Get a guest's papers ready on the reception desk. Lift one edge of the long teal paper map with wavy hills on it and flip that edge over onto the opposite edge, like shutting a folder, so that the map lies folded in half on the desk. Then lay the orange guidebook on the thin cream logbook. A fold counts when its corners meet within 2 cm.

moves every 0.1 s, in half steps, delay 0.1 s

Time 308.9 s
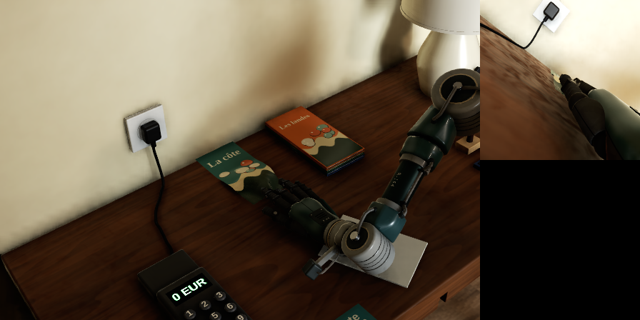C538 R512724470469584544451446568020t555604574i527644597m505634618r482644597l460623585e591659484

R504500496496500498500
R504502498492500495500
R497502508
R489498519
R486492521
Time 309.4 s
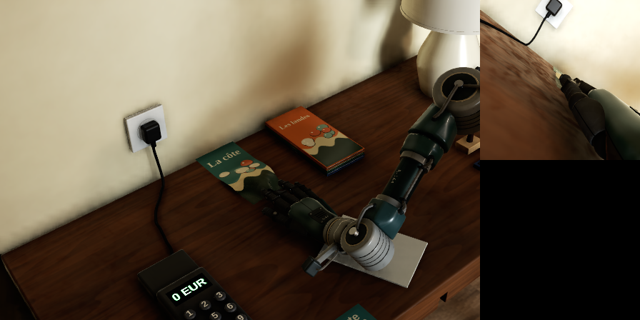C538 R512724470471586541450449570020t555604574i527644597m505633618r482644597l460623585e592658485

R487484519
R491476513
R495470508500500500500
R494468506
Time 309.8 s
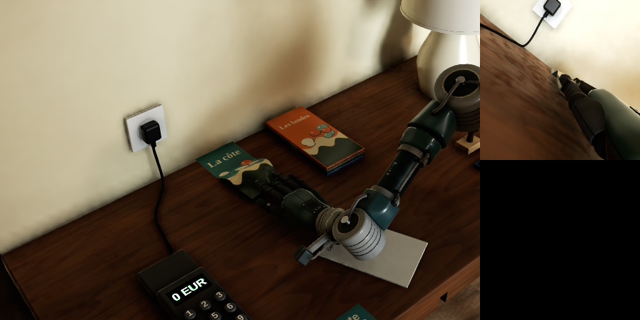C538 R509722474471586541450449570020t555604574i527644597m505633618r482644597l460623585e593657486

R495468508
R495470510e500480502
R495470510e502480504
R493470511
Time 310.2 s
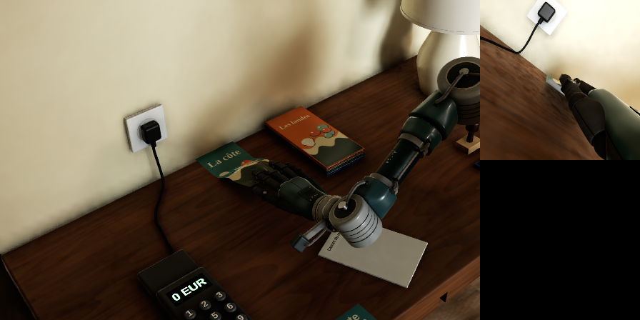C538 R507716476471586541450450570020t555604574i527644597m505633618r482644597l460623585e594654487

R493470511
R491470513
R491472513
R491474513
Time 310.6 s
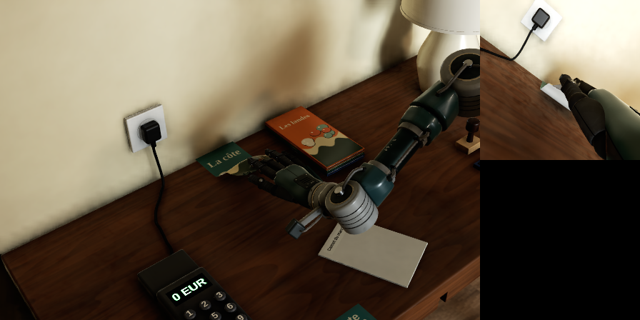C538 R506710479471586541450450570020t555604574i527644597m505633618r482644597l460623585e595651489

R493478513
R495482510
R494486506
R498490502
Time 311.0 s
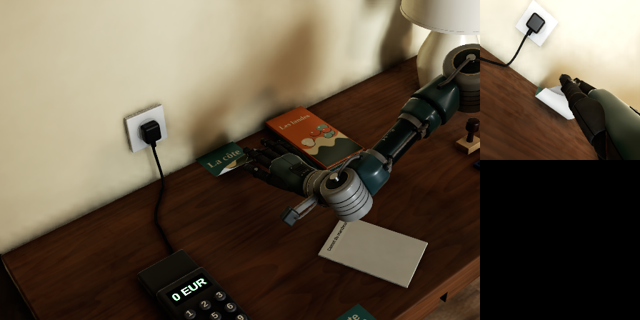C538 R504706482471586541450450571020t555604574i527644597m505633618r482644597l460623585e596649489

R500494498500500500500
hold
hold
hold
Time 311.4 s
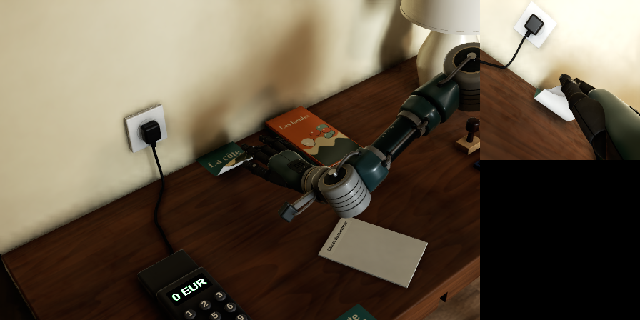C538 R503705482471587541450450571020t555604574i527644597m505633618r482644597l460623585e596649490

Rm499490505
hold
Rm500491504
Rm500494501
hold
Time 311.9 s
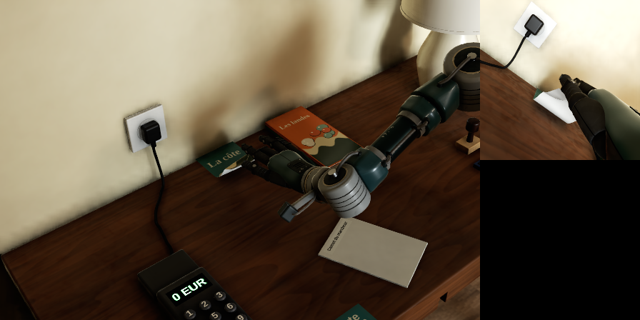C538 R503705482471586541450450571014t555604574i527644597m504622623r482644597l460623585e596649489

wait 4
R496492504
R491486511
R486476521
R480470526
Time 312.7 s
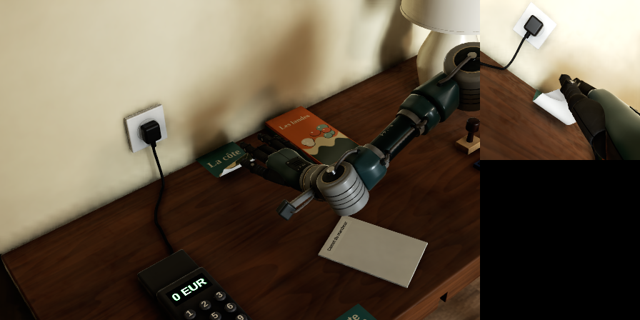C538 R502704483471586541450450571013t555604574i527644597m504620623r482644597l460623585e596648490

R476470532e500484498
R474476534
R473484536500500500500
R473492538
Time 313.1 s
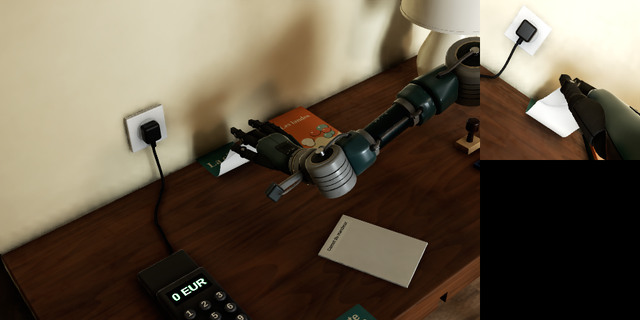C538 R497699490471586541450450571013t555604574i527644597m504620623r482644597l460623585e596646489

R475502538
R475506538
R475514536
R476518534
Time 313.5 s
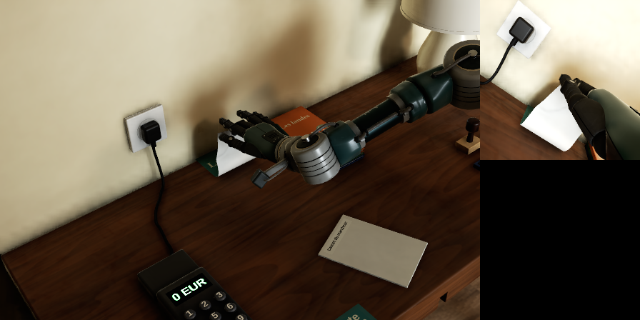C538 R491699498471587541450450571013t555604574i527644597m504620623r482644597l460623585e595647488

R480526530
R484526523
R487526519
R491522515
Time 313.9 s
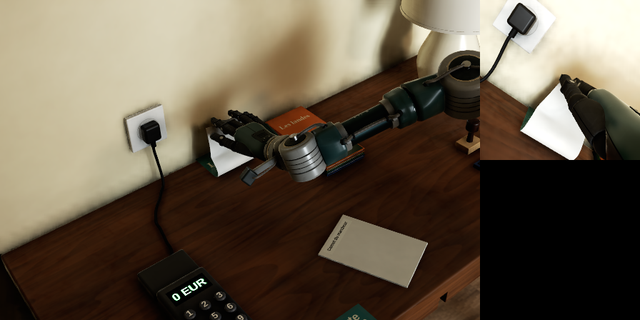C538 R487704505471587541450450571013t555604574i527644597m504620623r482644597l460623585e592651486

hold
hold
R502498498
hold
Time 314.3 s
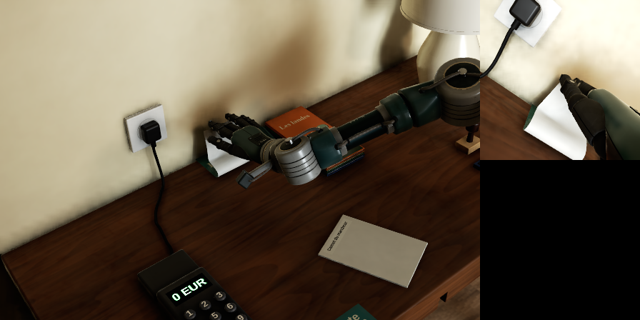C538 R485707507471587541450450571013t555604574i527644597m504620623r482644597l460623585e591653485

hold
R500504500
R498512504500500498500
R496520506498500498500e487510485
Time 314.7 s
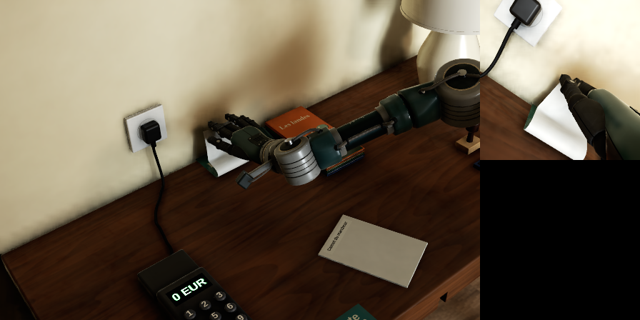C538 R485708507471587541450450571013t555604574i527644597m504620623r482644597l460623585e591654484

R495526508498500498500
R496528506498500498500
R498530504498500498500
R500526502498500498500
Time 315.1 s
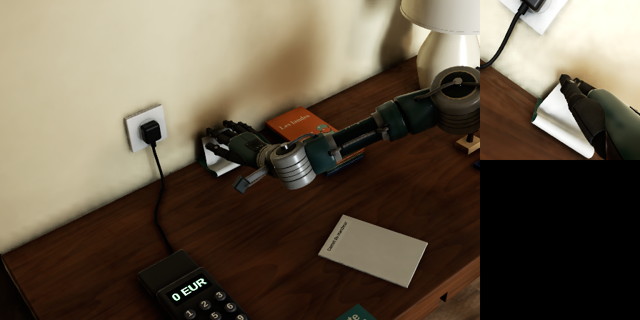C538 R483713509473588539449452572013t555604574i527644597m504620623r482644597l460623585e590656482

R500524500498500498500
R502522500498500498500
R502516500
R502508500498500500500
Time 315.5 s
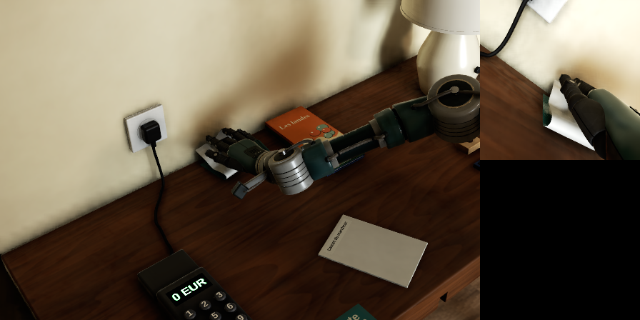C538 R483719510474589538448454572013t555604574i527644597m504620623r482644597l460623585e589660480

hold
hold
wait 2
R502502498
R504506498
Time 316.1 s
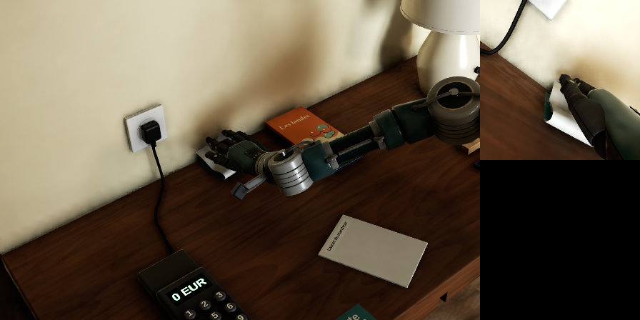C538 R483719510474589537449455573013t555604574i527644597m504620623r482644597l460623585e588660480

R504510496
R504510496
R504510496
R502498498m500499501
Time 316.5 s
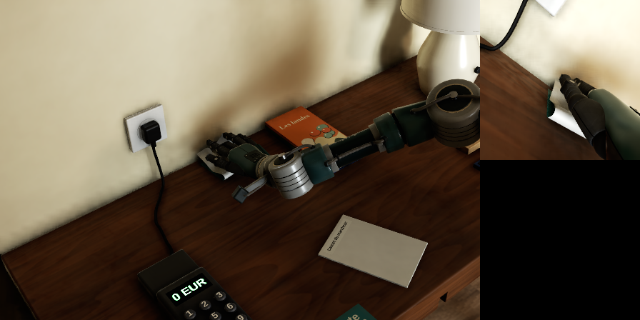C538 R483721509473589537449454573014t555604574i527644597m504622621r482644597l460623585e588662479

hold
hold
hold
hold
hold
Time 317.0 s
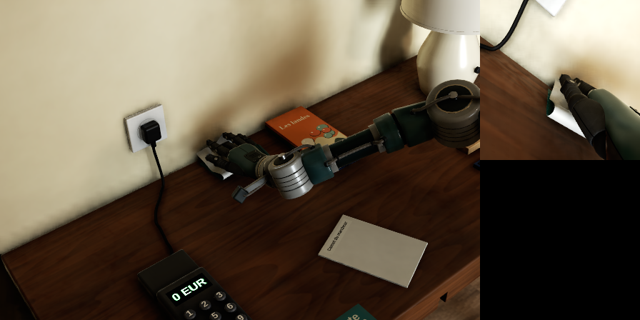C538 R483721510474589537449454573014t555604574i527644597m504622622r482644597l460623585e588662479

R504498498
R506500496
R507500491
R511500485
R513498483
R513498483
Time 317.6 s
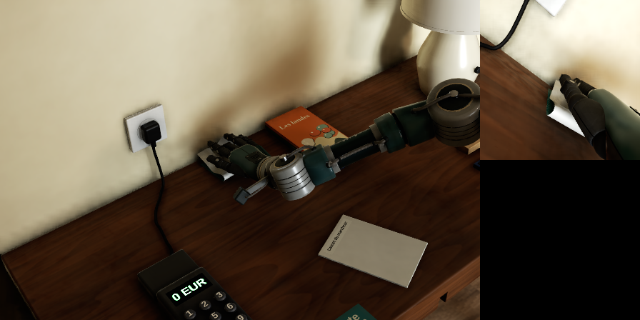C538 R484721508474589537449454573014t555604574i527644597m504622622r482644597l460623585e589661480

R511498485
R511498483
R511498485
R511498485
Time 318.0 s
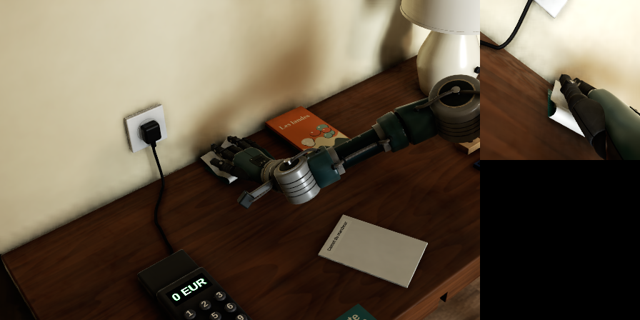C538 R486721505474589537449454573014t555604574i527644597m504622622r482644597l460623585e590660482

R509498487
R509498489
hold
hold
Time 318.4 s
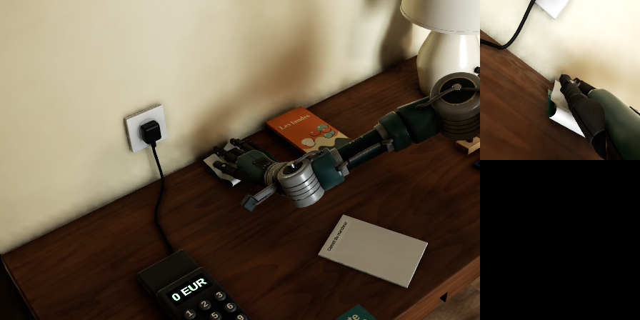C538 R487721503474589537449454573014t555604574i527644597m504622622r482644597l460623585e591660483

hold
Rm500510496
Rm500515492
Rm501515492
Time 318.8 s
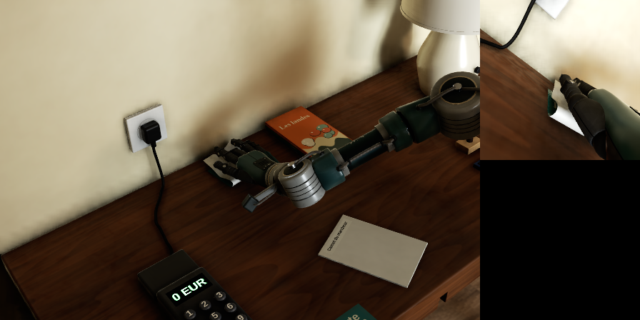C538 R488721503474589537449455573018t555604574i527644597m504630619r482644597l460623585e591660483

Rm501514490
Rm500511492
Rm500509493
Rm500506496
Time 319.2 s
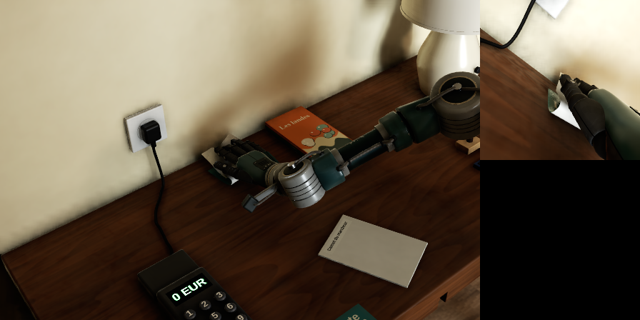C538 R488721503474589537448455573026t555604574i527644597m504645608r482644597l460623585e591660483

Rm500504497
Rm500504497
Rm500504496
Rm500504497
Rm500503498
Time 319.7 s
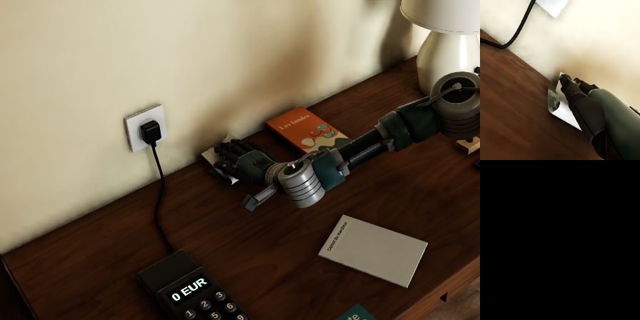C538 R488721503474589537448455573029t555604574i527644597m504651604r482644597l460623585e591660483

hold
R502502498
R502506498502500502500m500501499
R502514498m500502498
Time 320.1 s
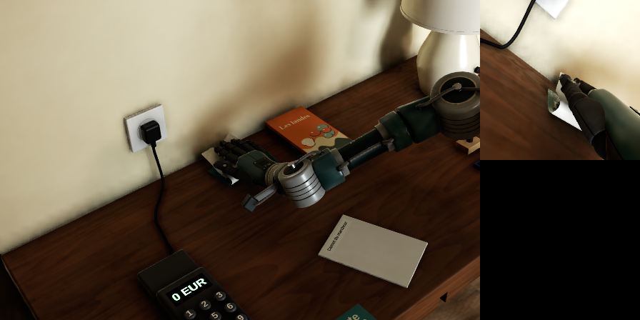C538 R488721503474589537449455573030t555604574i527644597m504654602r482644597l460623585e591660483

R502518500504500504500
R502520500504500504500
R502520500504500504500m500501498
R500516500504500502500
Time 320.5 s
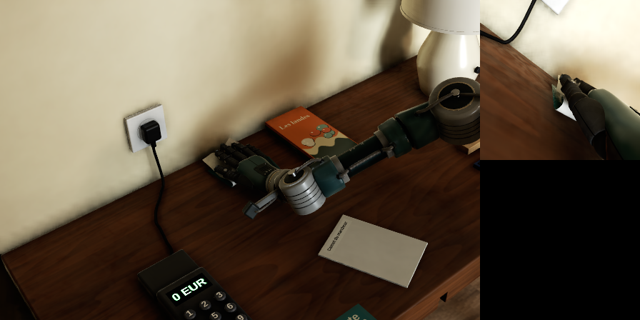C538 R487725503472588539449452572030t555604574i527644597m504654601r482644597l460623585e590663482

R500510498m500502497
Rm500504495
R504500498500500502500
Rm500503496
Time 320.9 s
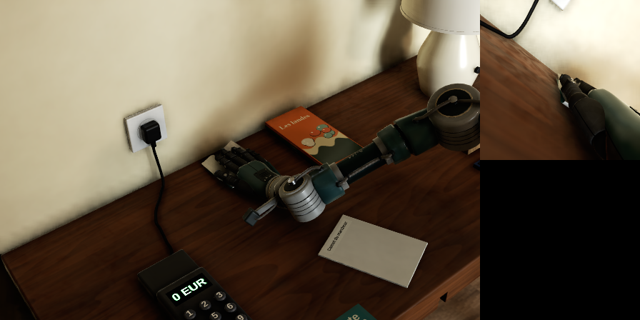C538 R487728504471587540450450571030t555604574i527644597m504655601r482644597l460623585e590665481

Rm500499500
Rm500498502
Rm500497503
R506498496
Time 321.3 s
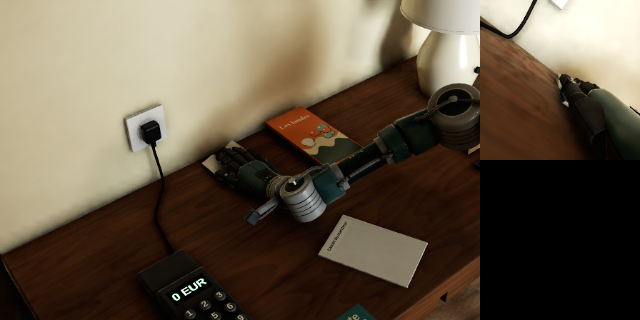C538 R487728504471587540450450571030t555604574i527644597m504655600r482644597l460623585e590665481

R507498491
R511496489
R513496487
R515498489
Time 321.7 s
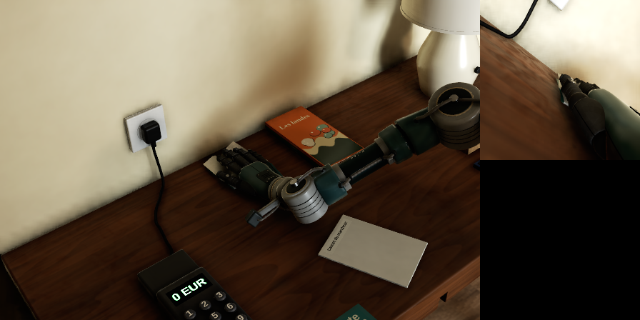C538 R489728502471587540450450571030t555604574i527644597m504653602r482644597l460623585e591664482

R513498489
R511498489
R509498489
hold
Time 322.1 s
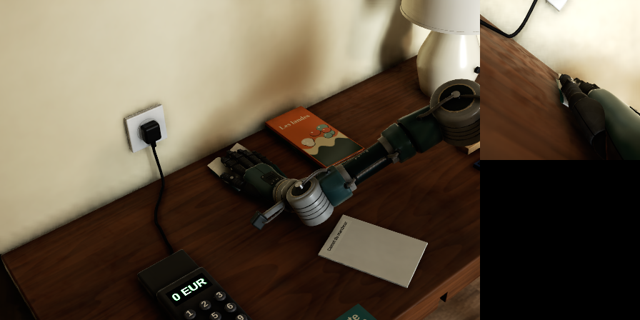C538 R491728501471587541450450571030t555604574i527644597m504653602r482644597l460623585e592664484

hold
hold
R504498496
R506498494
R509498489
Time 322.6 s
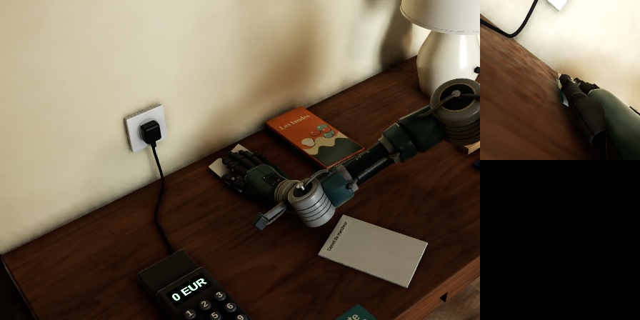C538 R491728500471587540450450571030t555604574i527644597m504653602r482644597l460623585e592664484

R511498489
R511498487
R511498487
R511498487
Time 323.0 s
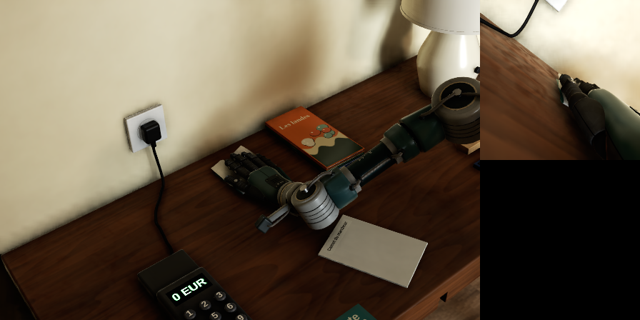C538 R493728498471587540450450571030t555604574i527644597m504653602r482644597l460623585e593664485

R511498489
R509498487
R509498487
R511498487
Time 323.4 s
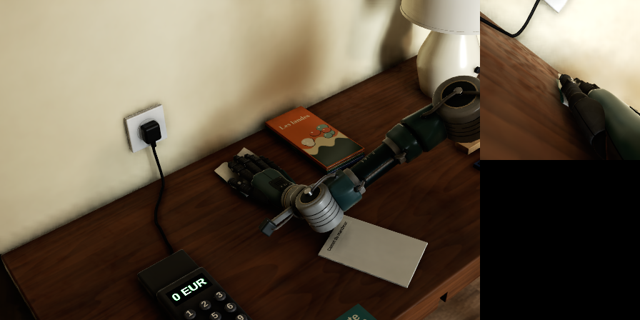C538 R495728496471587541450450571030t555604574i527644597m504653602r482644597l460623585e593663486

R511498487
R511498487
R511498487
R511498489
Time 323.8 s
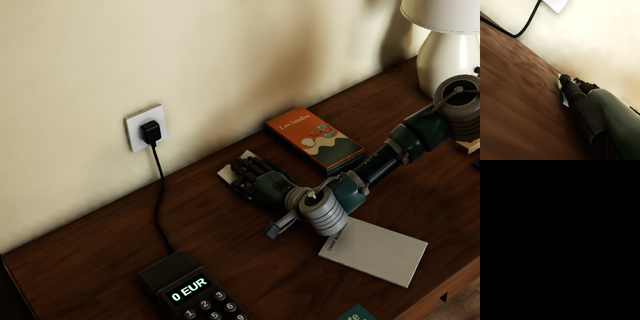C538 R497728494471587540450450571030t555604574i527644597m504653602r482644597l460623585e594663486

R509498489
R507498489e498496498
R507498491e498496498
Re498498498
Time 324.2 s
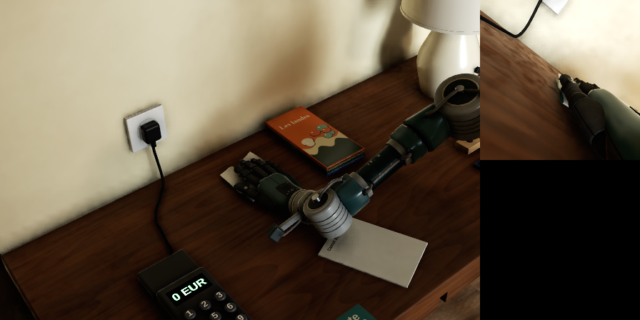C538 R498728492471587541450450571030t555604574i527644597m504653602r482644597l460623585e594663487

hold
hold
hold
R505498492498500500500
R513496481498500498500
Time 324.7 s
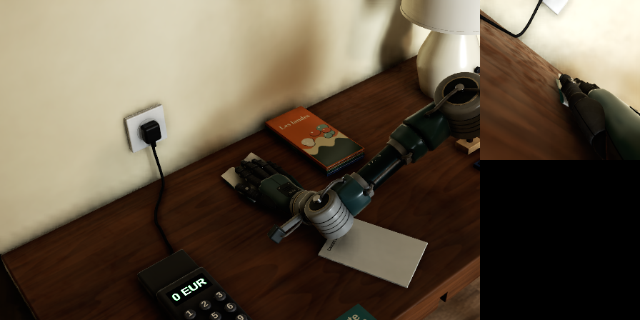C538 R498728492471587540450450571030t555604574i527644597m504653602r482644597l460623585e594662487

R522494468496496498500
R527494458496490498500
R531496454498486498500
R531498452500484498500
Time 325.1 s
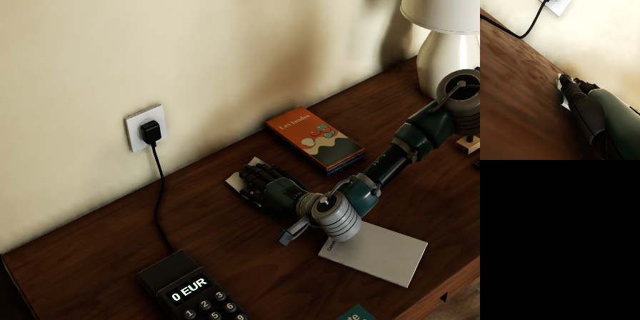C538 R502727486471588537447452571030t555604574i527644597m504653602r482644597l460623585e596661489

R531498452500484498500e509490511
R530498450500484500500
R531498452500482500500
R530500450500482500500
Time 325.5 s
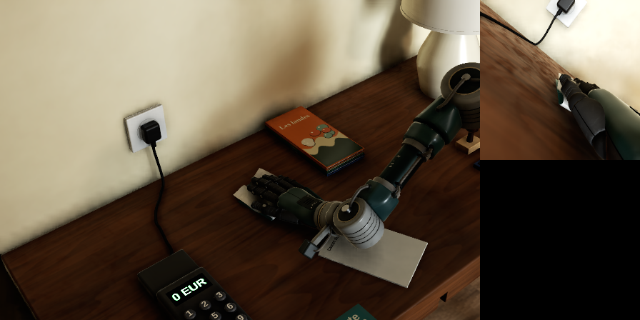C538 R508727477467588534440453564030t555604574i527644597m504653602r482644597l460623585e598660491

R529500452500482500500
R531500452500484500500
R533500453500484500500e506498506
R535498455500486500500e504496504
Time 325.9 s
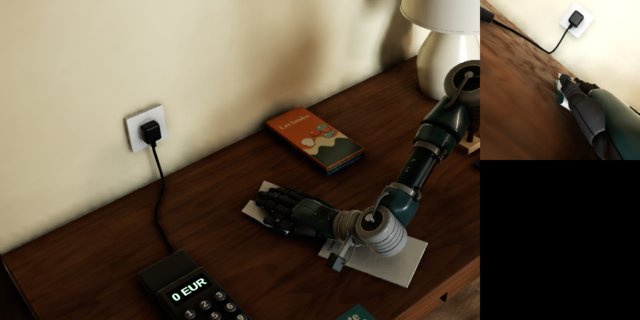C538 R513727467463588530432453556030t555604574i527644597m504653602r482644597l460623585e600660493

R539498459500490500500e504498504
R541500463500494500500e504502504
R542500469e504504504
R536500475e504500506
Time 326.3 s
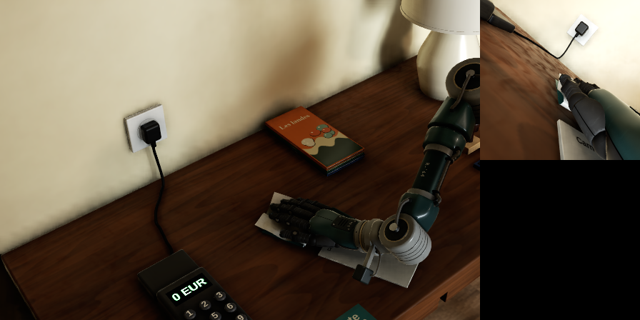C538 R522727458461588527428453551030t555604574i527644597m504653602r482644597l460623585e601660494

R529500484
R519498489
R512498493
hold
